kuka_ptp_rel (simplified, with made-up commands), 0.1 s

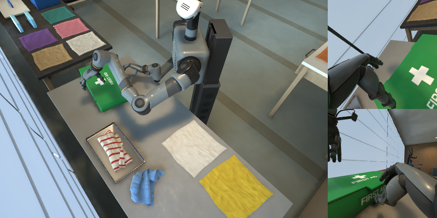R joints -14 27 -49 121 -73 -61 121, 458 -88 81, 77 23 -59, 59 -60 54, 40, tips 17 18 124, 26 75 125, 6 75 125, -15 76 121. L joints 58 38 -48 101 41 -94 69, 633 70 172, -9 -4 -99, -98 -15 10, 96, tips 17 13 122, 29 -106 123, 6 -107 125, -18 -107 121. Torso joints 631. Base. Camera 293 1003 1106, -7 -60 -80, -100 7 3

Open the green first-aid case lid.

R: PTP_REL {A1 -0.67, A2 -1.61, A3 -0.09, A4 -0.36, A5 0.02, A6 -1.03, A7 1.76}
R: GRIP(40.6)
L: PTP_REL {A1 0.75, A2 -1.14, A3 -0.06, A4 -1.90, A5 0.59, A6 -1.03, A7 0.89}
